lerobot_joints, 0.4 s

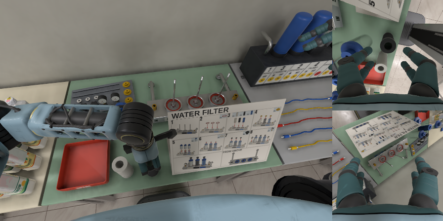R joints 36 106 -21 95 -47 96 115, 375 -436 1254, 12 47 -88, 34 81 48, 112, tips 19 -66 131, 19 66 131, -19 66 131, -19 -66 131. L joints 69 26 -90 130 70 -95 114, 271 26 1006, 0 0 -100, -98 -19 0, 64, tips 19 40 131, 19 -40 131, -19 -40 131, -19 40 131. Torso joints 812. Base. Head -8 57. Camera 121 -12 1498, 53 -8 -84, -14 -99 0
{"right_j1.pos": 35.5, "right_j2.pos": 106.1, "right_j3.pos": -21.4, "right_j4.pos": 94.6, "right_j5.pos": -47.3, "right_j6.pos": 95.8, "right_j7.pos": 115.3, "right_grip.pos": 100, "right_thumb_x.pos": 18.6, "right_thumb_y.pos": -65.9, "right_thumb_z.pos": 131.2, "right_index_x.pos": 18.6, "right_index_y.pos": 65.7, "right_index_z.pos": 131.2, "right_middle_x.pos": -18.6, "right_middle_y.pos": 65.7, "right_middle_z.pos": 131.2, "right_ring_x.pos": -18.6, "right_ring_y.pos": -65.7, "right_ring_z.pos": 131.2, "left_j1.pos": 69.4, "left_j2.pos": 25.8, "left_j3.pos": -89.8, "left_j4.pos": 130.1, "left_j5.pos": 69.8, "left_j6.pos": -95.0, "left_j7.pos": 114.1, "left_grip.pos": 57, "left_thumb_x.pos": 18.6, "left_thumb_y.pos": 40.0, "left_thumb_z.pos": 131.2, "left_index_x.pos": 18.6, "left_index_y.pos": -39.9, "left_index_z.pos": 131.2, "left_middle_x.pos": -18.6, "left_middle_y.pos": -39.9, "left_middle_z.pos": 131.4, "left_ring_x.pos": -18.6, "left_ring_y.pos": 40.0, "left_ring_z.pos": 131.2, "t1.pos": 812.1, "forward.pos": 0.0, "left.pos": 0.0, "turn_left.pos": 0.0, "pan.pos": -8.3, "tilt.pos": 57.4}

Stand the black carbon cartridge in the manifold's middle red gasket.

{"right_j1.pos": 35.5, "right_j2.pos": 106.1, "right_j3.pos": -21.3, "right_j4.pos": 94.6, "right_j5.pos": -47.3, "right_j6.pos": 95.9, "right_j7.pos": 115.3, "right_grip.pos": 100, "right_thumb_x.pos": 18.6, "right_thumb_y.pos": -65.8, "right_thumb_z.pos": 131.2, "right_index_x.pos": 18.6, "right_index_y.pos": 65.7, "right_index_z.pos": 131.2, "right_middle_x.pos": -18.6, "right_middle_y.pos": 65.7, "right_middle_z.pos": 131.2, "right_ring_x.pos": -18.6, "right_ring_y.pos": -65.7, "right_ring_z.pos": 131.2, "left_j1.pos": 65.6, "left_j2.pos": 26.3, "left_j3.pos": -95.2, "left_j4.pos": 127.3, "left_j5.pos": 62.7, "left_j6.pos": -90.6, "left_j7.pos": 112.2, "left_grip.pos": 57, "left_thumb_x.pos": 18.6, "left_thumb_y.pos": 40.4, "left_thumb_z.pos": 131.1, "left_index_x.pos": 18.6, "left_index_y.pos": -40.2, "left_index_z.pos": 131.2, "left_middle_x.pos": -18.6, "left_middle_y.pos": -40.3, "left_middle_z.pos": 131.4, "left_ring_x.pos": -18.6, "left_ring_y.pos": 40.3, "left_ring_z.pos": 131.2, "t1.pos": 811.8, "forward.pos": 0.2, "left.pos": -0.1, "turn_left.pos": 0.0, "pan.pos": -8.3, "tilt.pos": 57.4}
